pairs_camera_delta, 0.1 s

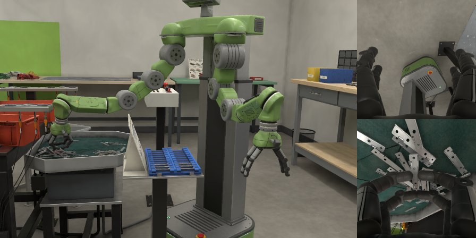R -604 145 1744, -22 87 44, -81 9 -58, 6, tips 18 -12 131, 18 10 131, -18 6 129, -18 -6 129. L 306 185 1218, -2 98 18, -99 0 -11, 126, tips 18 74 147, 18 -74 147, -18 -74 147, -18 74 147. Base. Camera 514, 2 -98 -18

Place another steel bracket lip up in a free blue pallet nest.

R: position x=+0 y=+0 z=+0 rotation rx=+0.1 ry=+0.1 rz=-0.1 grip=-6 thumb thumb_x=+0 thumb_y=+7 thumb_z=-4 index index_x=+0 index_y=-8 index_z=-4 middle middle_x=+0 middle_y=-6 middle_z=-3 ring ring_x=+0 ring_y=+6 ring_z=-3 | L: position x=+0 y=+0 z=+0 rotation rx=+0.1 ry=+0.0 rz=+0.0 | base forward=+0 left=+0 turn_left=+0.0
